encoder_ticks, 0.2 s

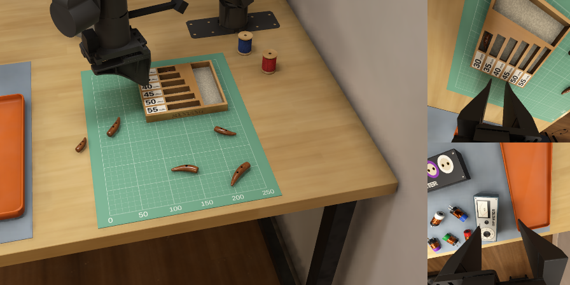R joints 0 26 74 81 90 4, 397 -295 115, -2 0 -100, 6 100 0, 75. L joints 52 16 101 61 90 -24, 264 74 52, 2 -1 -100, 97 25 2, 28. Camera 1070 10 684, -68 17 -71, 23 97 1
2051,2338,2894,2971,3071,2092,75,2635,2231,3201,2743,3077,1774,28

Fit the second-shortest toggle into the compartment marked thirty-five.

2051,2338,2894,2971,3071,2092,75,2620,2353,3026,2781,3083,1901,28
